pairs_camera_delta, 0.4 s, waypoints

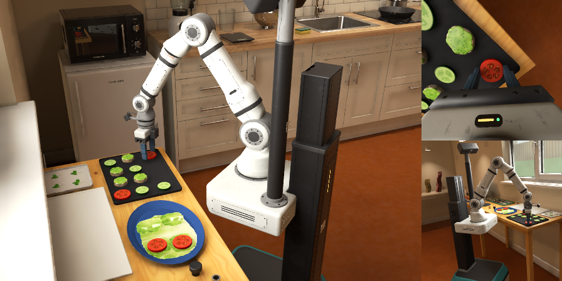R -251 52 1792, 2 89 45, 37 -42 83, 51. Base. Camera 870, -1 -89 -45

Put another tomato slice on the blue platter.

position x=+0 y=-24 z=-12 rotation rx=+0.0 ry=+0.0 rz=+0.1 grip=-2 | base forward=+0 left=+0 turn_left=+0.0
